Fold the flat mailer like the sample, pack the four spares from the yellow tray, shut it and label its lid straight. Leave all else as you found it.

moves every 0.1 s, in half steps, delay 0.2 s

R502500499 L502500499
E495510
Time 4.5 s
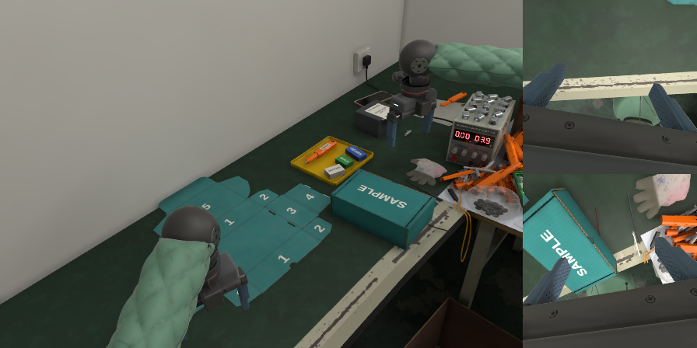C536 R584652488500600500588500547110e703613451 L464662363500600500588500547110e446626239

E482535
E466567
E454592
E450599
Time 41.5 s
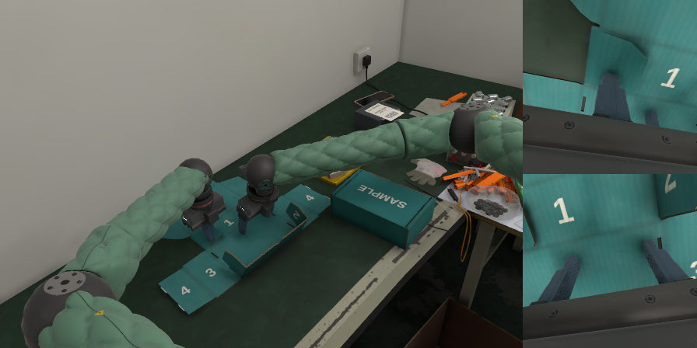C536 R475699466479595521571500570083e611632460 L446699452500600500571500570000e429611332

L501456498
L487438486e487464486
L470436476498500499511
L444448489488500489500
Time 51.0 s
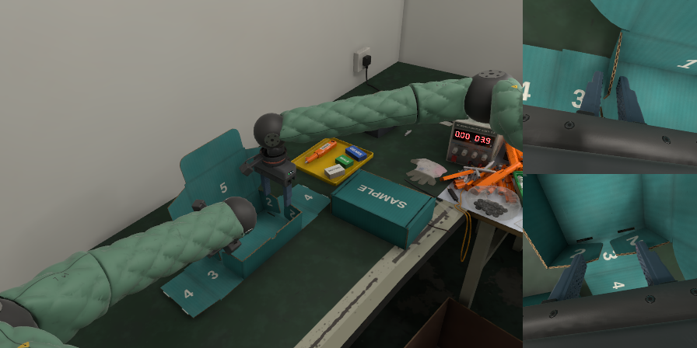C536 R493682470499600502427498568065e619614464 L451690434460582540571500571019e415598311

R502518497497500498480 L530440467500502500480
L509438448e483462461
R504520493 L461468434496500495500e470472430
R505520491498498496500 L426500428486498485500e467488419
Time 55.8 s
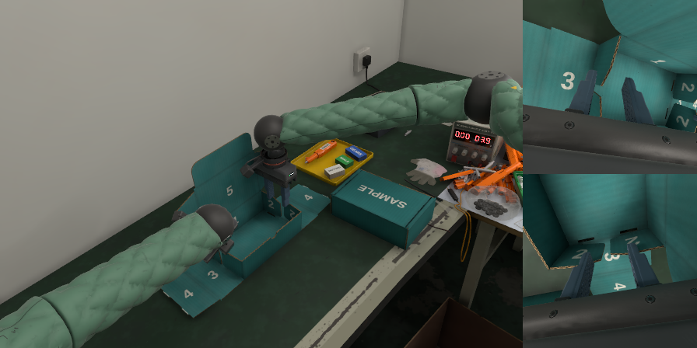C536 R494683470500600501426499568045e619614464 L455684432483582554565468569034e409603295

hold
hold
hold
hold
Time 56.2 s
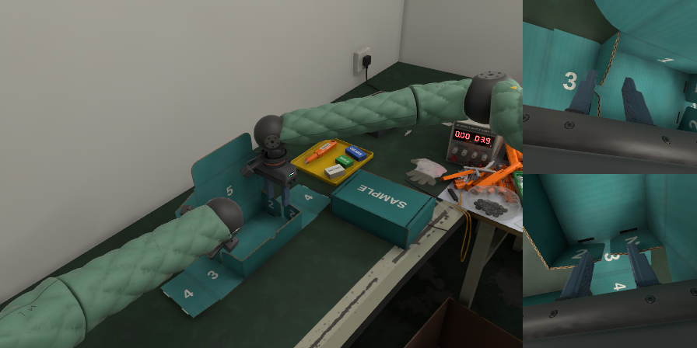C536 R494683470500600501426499568045e619614464 L455685432479584549566475571034e410601299

L504500500
hold
hold
L500498496
Re494508499 L504476481e496484491
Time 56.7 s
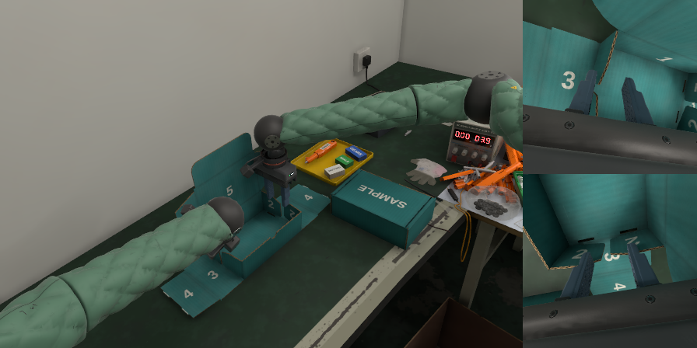C536 R494683470500600501426499568045e619614464 L456685432479584549566475571034e410602300

L500456463500500500466e489470471
L463460444498500499500e479474440
R503512495500500500495 L423484429492500498500e472484415
R501514494502500504500 L407512420475502491500e478484425
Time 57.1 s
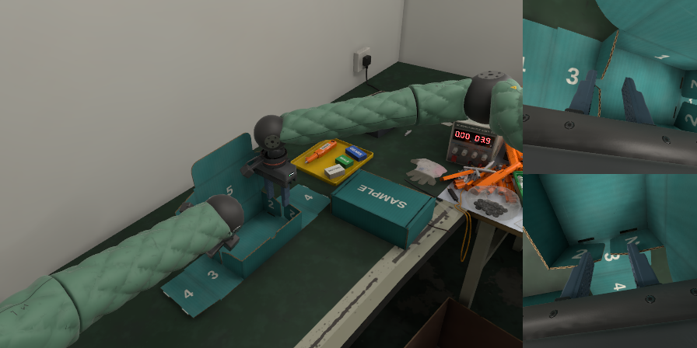C536 R494683470500600501426499568045e619614464 L456680429478584549566475571033e409598296

R503514495507500508500 L414534421457504483500e490482460
R504514498507500511500 L418546421444506477500
R503514499508500509500 L429548430442508476500
R504514498 L448562445455506482500
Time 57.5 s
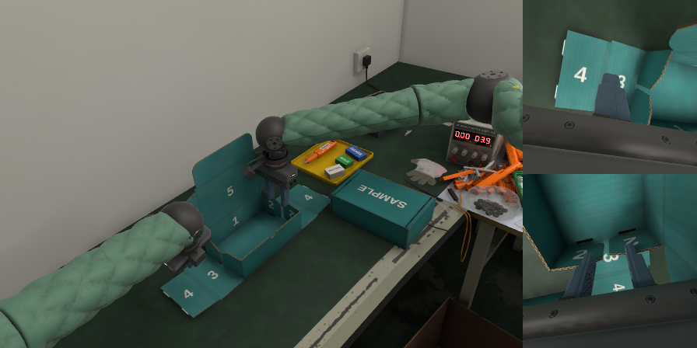C536 R494684470496600504427495568039e621614464 L438681412485593533566484573000e404593281

L469574466472504489500e505534524
Re498504499 L487550483487502495500
L498516495496500500500
hold
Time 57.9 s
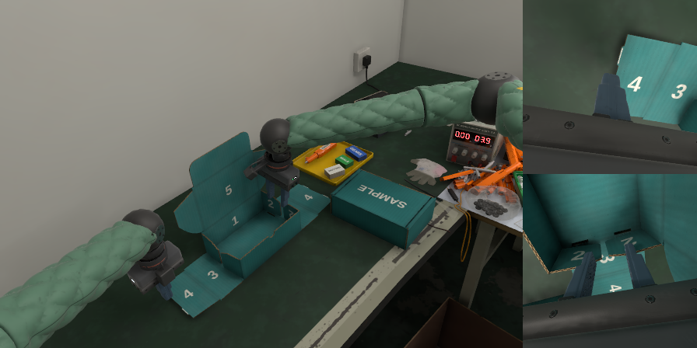C536 R493684470492599508427488567038e623615464 L426696400500600501568499573000e405598283

hold
hold
L498514503
L498528508500502500500
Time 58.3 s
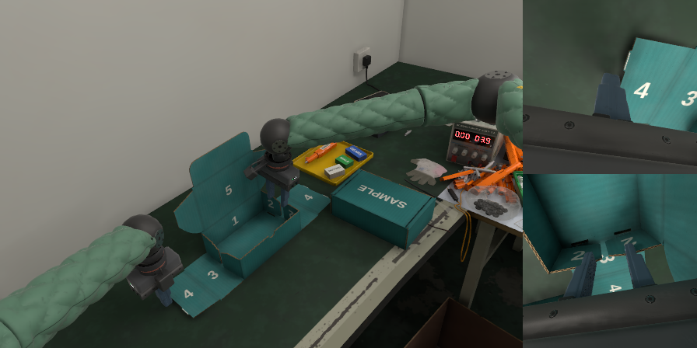C536 R493684470492599508427488567039e623615464 L426696400500600500568500573000e405597284

L504522509
L508508509
L507500504
L503498502
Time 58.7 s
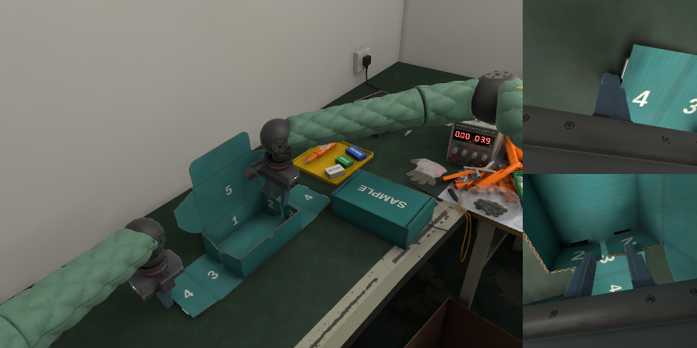C536 R493684470492599508427488567039e623615464 L426700402500600500569500573000e406600286

L503490502502500497500
L507480504506500494500
L511470509514500487500
L515466513523500481500
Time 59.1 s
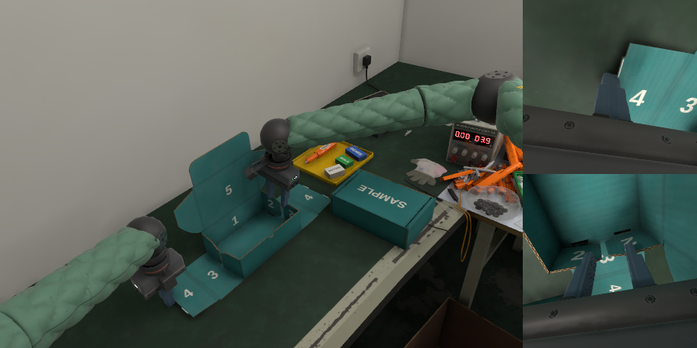C536 R493684470492599508427488567039e623615464 L427699403502600501569498573000e405600285

L520464518524500477500
L526468524523500479500
L534476533519500483500
L538488535510500490500e505514516
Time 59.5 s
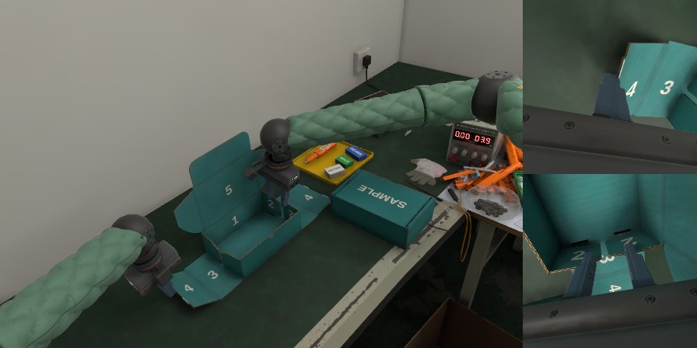C536 R493684470492599508427488567039e623615464 L429691406515598516567478571000e403603277

L526496524505500496500e505504524
L509500508
hold
hold
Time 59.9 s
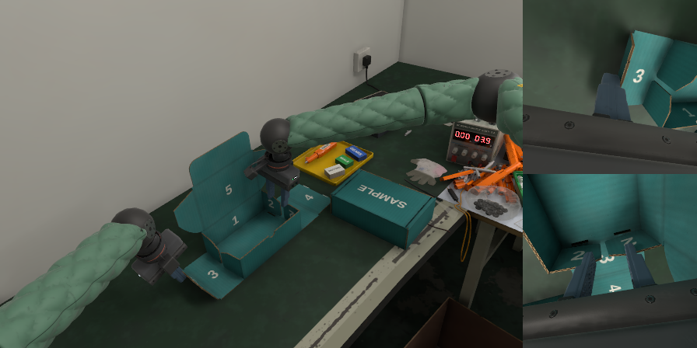C536 R493684470492599508427488567039e623614464 L435689411521595522566470569000e404604279

hold
L513508510504500498500
L523516520506500494500
L520532518
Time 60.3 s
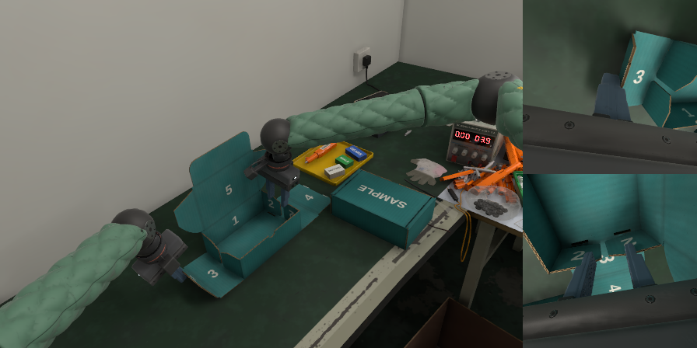C536 R493684470492599508427488567039e623615464 L435689411521595523565469569000e404605279

L512540511
L509542508497500501500
L509536508494500503500
L511496513491500508500e510478540
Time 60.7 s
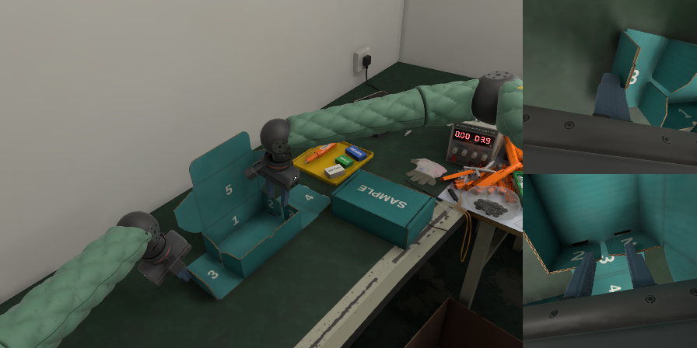C536 R493684470492599508427488567039e623615464 L437691413523594525565466568000e404607280

L514454512490498513500
L523444520496498519500
L527448525504496525500
L533454530517494523500
